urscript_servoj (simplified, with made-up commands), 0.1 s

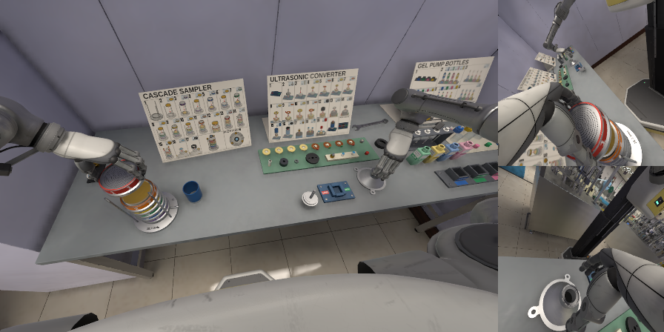R joints 47 77 -67 70 118 -96 -141, 464 -601 893, 0 0 -100, -76 65 0, 93, tips 10 -4 134, 25 106 136, 7 106 135, -11 106 132. L joints 19 65 -5 131 103 -86 -34, 455 292 1055, 0 0 -100, -4 100 0, 96, tips 9 8 133, 25 -103 136, 7 -105 136, -11 -102 132. Torso joints 795. Base. Camera 127 -13 1484, 58 -9 -81, -16 -99 0
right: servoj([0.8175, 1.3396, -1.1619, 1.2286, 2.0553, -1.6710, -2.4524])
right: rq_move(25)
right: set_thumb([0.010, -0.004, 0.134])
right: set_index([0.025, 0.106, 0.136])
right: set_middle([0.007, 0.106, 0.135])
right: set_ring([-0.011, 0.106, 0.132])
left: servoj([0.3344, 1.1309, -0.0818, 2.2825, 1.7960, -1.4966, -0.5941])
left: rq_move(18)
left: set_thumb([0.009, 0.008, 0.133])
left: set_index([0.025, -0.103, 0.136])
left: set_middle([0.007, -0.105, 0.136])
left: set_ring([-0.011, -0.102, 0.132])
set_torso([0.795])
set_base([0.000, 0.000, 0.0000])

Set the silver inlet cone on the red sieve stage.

right: servoj([0.8174, 1.3397, -1.1611, 1.2362, 2.0554, -1.6677, -2.4454])
right: rq_move(26)
left: servoj([0.3322, 1.1312, -0.0810, 2.2818, 1.7954, -1.4962, -0.5967])
left: rq_move(54)
left: set_thumb([0.002, -0.021, 0.136])
left: set_index([0.023, -0.090, 0.137])
left: set_middle([0.007, -0.091, 0.135])
left: set_ring([-0.010, -0.098, 0.132])
set_base([0.000, 0.000, 0.0001])
